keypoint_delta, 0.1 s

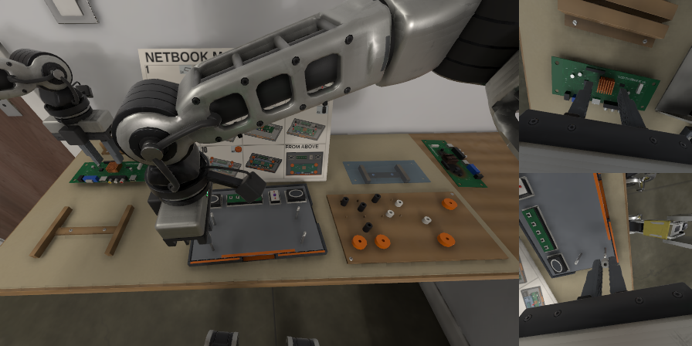R -91 315 160, 0 100 0, 8 0 -100, 12. L -377 349 375, 0 100 0, 100 0 3, 41. Base. Head 4 47. Camera 1255, 0 73 68, 100 0 0

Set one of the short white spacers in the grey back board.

R501505500500499496500499504 B500500500
